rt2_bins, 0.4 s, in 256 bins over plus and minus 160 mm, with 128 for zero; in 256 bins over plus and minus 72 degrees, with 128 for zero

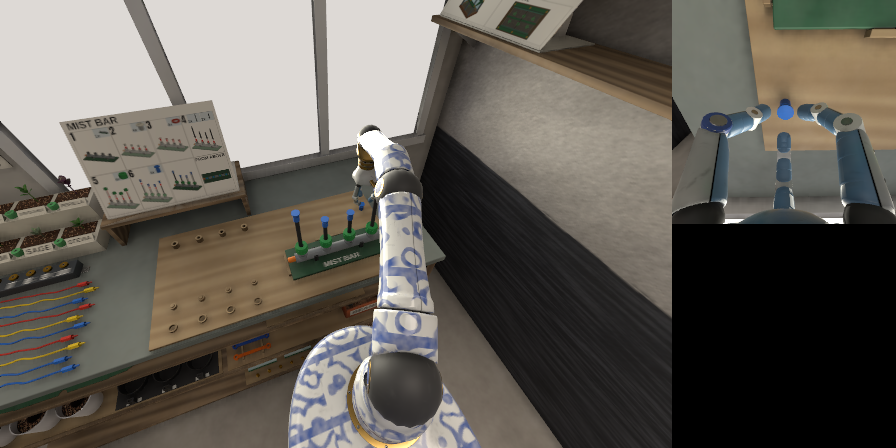R 664 -216 831, 0 1 -100, 50 87 0, 36, tips 0 -26 147, 22 13 147, -22 13 147. Base. Camera 14 125 1514, 62 -22 -75, -34 -94 0

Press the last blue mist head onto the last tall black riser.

0 130 129 111 128 128 128 191 128 128 128 128 128 128 128 128 128 128 128 128
